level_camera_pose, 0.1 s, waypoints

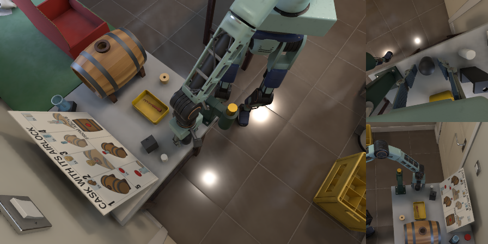R 12 775 247, 1 100 0, -75 1 -66, 66. Camera 1610, 0 93 37, 100 0 0
R503694312501600500425501434066

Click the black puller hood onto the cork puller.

R503694312501600500425500434033
